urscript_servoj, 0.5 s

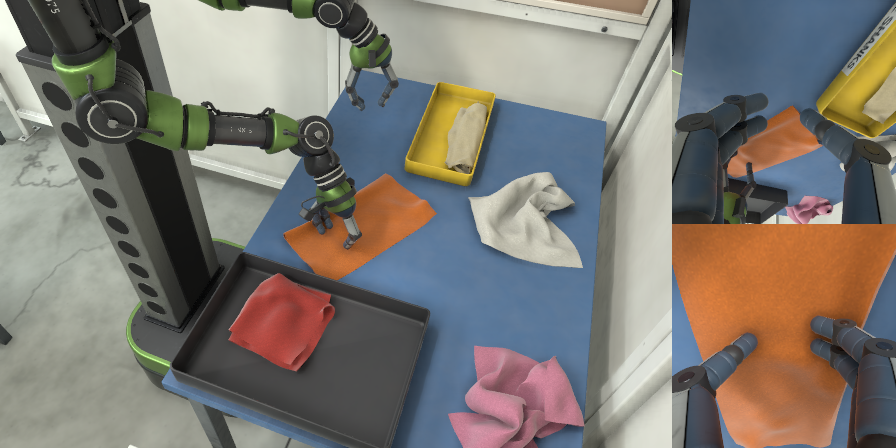R joints -39 -1 72 -42 -58 -98, 410 -34 18, 0 0 -100, -92 40 0, 48, tips 0 -33 146, 12 32 147, -12 32 147. L joints 9 -26 115 -7 -47 -158, 380 259 152, 10 -11 -99, 91 42 5, 29, tips 0 23 145, 12 -23 147, -12 -22 146. Torso joints 823. Base. Camera 682 -713 892, -24 61 -75, 93 37 0
servoj([-0.6803, -0.0232, 1.2624, -0.7376, -1.0111, -1.7121]) # right
rq_move(158) # right
set_thumb([0.000, -0.033, 0.146]) # right
set_index([0.012, 0.032, 0.147]) # right
set_middle([-0.012, 0.032, 0.147]) # right
servoj([0.1488, -0.4453, 2.0091, -0.1206, -0.8139, -2.7627]) # left
rq_move(197) # left
set_thumb([0.000, 0.023, 0.145]) # left
set_index([0.012, -0.023, 0.147]) # left
set_middle([-0.012, -0.022, 0.146]) # left
set_torso([0.823])
set_base([0.000, 0.000, 0.0000])

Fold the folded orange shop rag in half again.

servoj([-0.7430, 0.0043, 1.2275, -0.7474, -1.1884, -1.4855]) # right
rq_move(155) # right
set_index([0.012, 0.034, 0.147]) # right
set_middle([-0.012, 0.033, 0.147]) # right
rq_move(196) # left
set_thumb([0.000, 0.024, 0.145]) # left
set_middle([-0.012, -0.023, 0.146]) # left
set_base([0.000, 0.000, 0.0001])
